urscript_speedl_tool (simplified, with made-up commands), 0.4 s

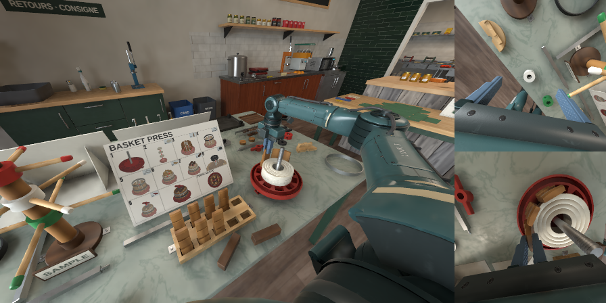R 180 380 567, 0 100 0, 52 0 -86, 11. L -501 275 -24, 1 100 0, 29 0 96, 110. Base. Camera 529, 0 57 82, 100 0 0

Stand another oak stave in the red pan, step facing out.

right: speedl(in_tool([0.001, 0.001, 0.022, 0.02, -0.01, 0.00]), a=5)
right: rq_move(255)
left: speedl(in_tool([0.000, 0.000, 0.000, 0.00, 0.00, 0.00]), a=5)
left: rq_move(0)
set_base([0.000, 0.000, 0.000])
